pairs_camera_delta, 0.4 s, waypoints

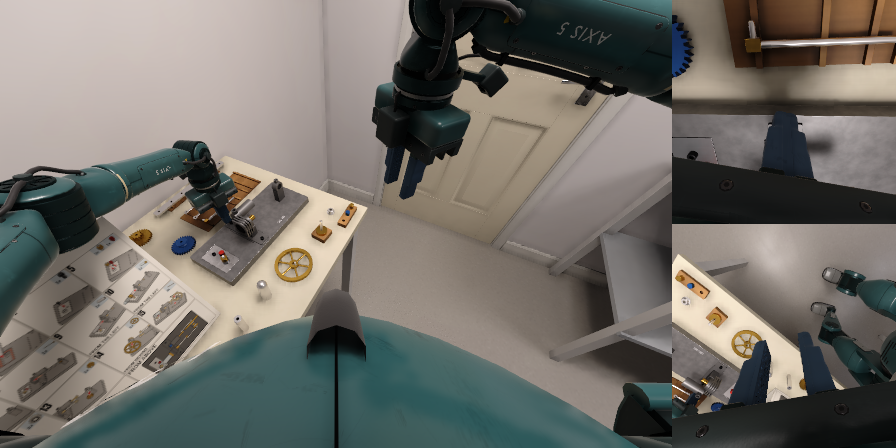R 94 -61 376, -1 65 76, 47 67 -57, 28. L -315 -17 732, 5 67 74, 67 -57 47, 0. Base. Head 0 50. Camera 592, 0 -64 -77

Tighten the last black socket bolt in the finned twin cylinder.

R: position x=+0 y=+0 z=-1 rotation rx=-0.1 ry=+0.0 rz=+0.0 | L: position x=+0 y=+0 z=-1 | base forward=+0 left=+0 turn_left=+0.0
